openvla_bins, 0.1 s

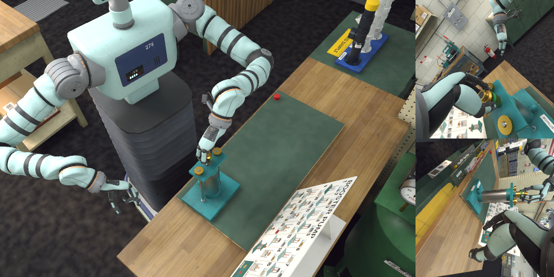R -241 209 1081, 29 90 34, 91 -37 20, 32, tips 13 8 105, 13 70 106, 5 37 62. L 1 50 1060, 5 59 80, 54 -69 48, 19, tips 15 -25 104, 22 -57 105, 1 -55 105. Base. Camera 1144, -5 -59 -80

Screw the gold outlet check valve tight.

128 128 128 128 128 128 101 128 128 128 128 128 128 128 128 128 128 128 128 129 136 137 14 128 128 128 128 128 128 128 128 128 128 128 128
